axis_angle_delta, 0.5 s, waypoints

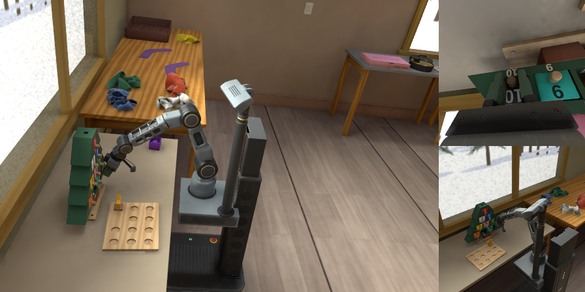R 551 86 105, 46 0 -89, 0 100 -1, 26. Base. Camera 221 1678 1261, -11 -85 -51, -99 5 13

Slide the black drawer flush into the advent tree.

position: 0.8 -0.1 -0.1; rotation: -0.01 -0.98 0.22 1.0
base: 0.0 0.0 0.0
